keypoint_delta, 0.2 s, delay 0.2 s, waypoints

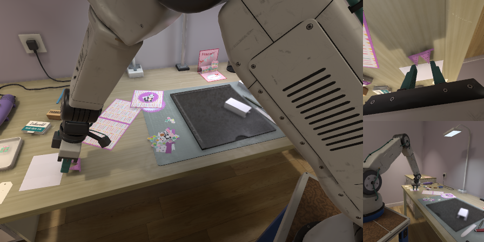R -326 504 361, -41 91 -11, 26 0 -96, 34. Camera 532, 3 66 75, 100 -5 0

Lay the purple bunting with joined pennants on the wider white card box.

R563455528507499516485499521
